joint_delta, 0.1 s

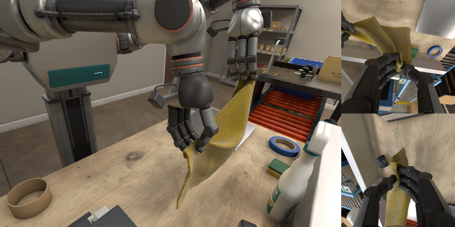R joints 106 2 -109 35 -75 79 31, 764 -49 219, 28 0 -96, -96 0 -28, 4, tips 0 -11 146, 23 8 147, 0 10 147, -23 7 147. L joints 111 9 -93 28 -85 94 115, 764 148 342, 27 0 -96, -10 99 -3, 4, tips 0 12 145, 23 -6 146, 0 -10 148, -23 -7 146. Torso joints 710. Camera 912 -320 445, -56 68 -46, 74 67 8

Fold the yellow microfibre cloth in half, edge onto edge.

R500501500501500500500496t500503499i500500499m500497500r500499499 L500501500503500499502496t500498499i500500500m500504499r500501500
